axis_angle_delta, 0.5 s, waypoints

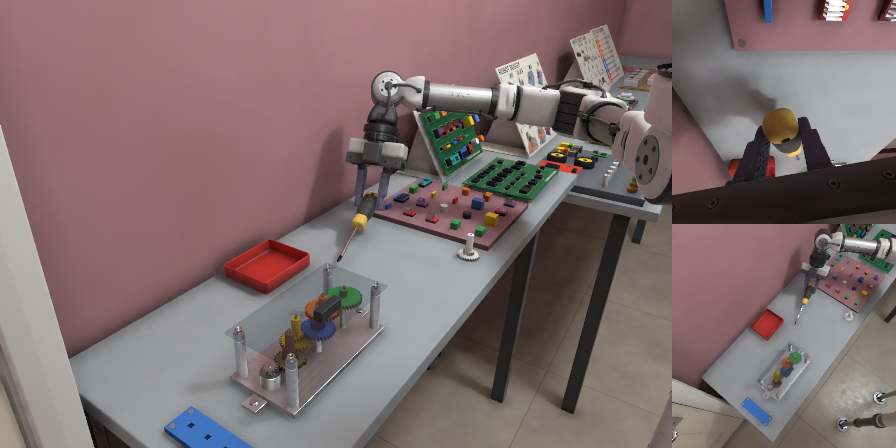R 730 102 863, -24 36 -90, -84 -54 1, 32. Base. Camera 12 692 1275, 73 -52 -44, -58 -82 1

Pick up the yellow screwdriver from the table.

position: -0.5 4.7 10.3; rotation: -0.74 -0.61 0.28 42.8; gripper: 0.0
base: 0.0 0.0 0.0
